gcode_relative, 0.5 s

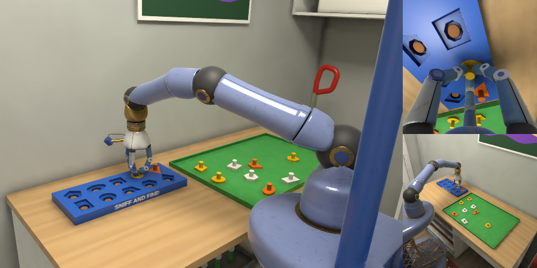R 668 145 44, 0 -1 -100, 61 -79 1, 10, tips 0 -13 146, 11 7 146, -12 7 146. Base. Camera -253 738 553, 68 -66 -32, -68 -73 5

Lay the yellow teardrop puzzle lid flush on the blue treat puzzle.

G91 G1 X-0.6 Y-0.2 Z2.2 A-0.5 B-0.5 C0.0 S13.5
M100 (thumb) -1.0 -8.1 3.2
M100 (index) 10.5 5.7 4.9
M100 (middle) -9.5 6.8 4.4
